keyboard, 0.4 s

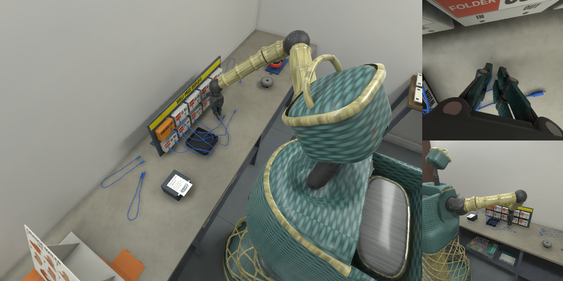R -1 1064 1021, 1 100 1, 86 -1 52, 14. Base. Camera 1912, -3 81 59, 100 4 0

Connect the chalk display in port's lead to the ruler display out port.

> a10 f25 w9 x1
